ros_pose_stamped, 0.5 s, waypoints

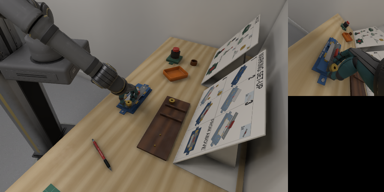R 425 -138 37, 0 -1 -100, 60 80 0, 34, tips 13 16 105, 18 62 105, 4 62 105. Camera 512 -654 539, -3 74 -67, 100 8 4
pose: {position: {x: 0.4253, y: -0.1384, z: 0.0374}, orientation: {x: 0.318, y: 0.948, z: -0.003, w: 0.002}}
gripper: {position: 0.0336}
thumb: {thumb_x: 0.0127, thumb_y: 0.0161, thumb_z: 0.1045}
index: {index_x: 0.0177, index_y: 0.0622, index_z: 0.1055}
middle: {middle_x: 0.0038, middle_y: 0.0625, middle_z: 0.1053}

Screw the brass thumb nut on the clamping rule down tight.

pose: {position: {x: 0.4267, y: -0.1439, z: 0.0369}, orientation: {x: -0.346, y: 0.938, z: -0.003, w: 0.002}}
gripper: {position: 0.0345}
thumb: {thumb_x: 0.0119, thumb_y: 0.0161, thumb_z: 0.1048}
index: {index_x: 0.0177, index_y: 0.0621, index_z: 0.1055}
middle: {middle_x: 0.0036, middle_y: 0.0627, middle_z: 0.1054}
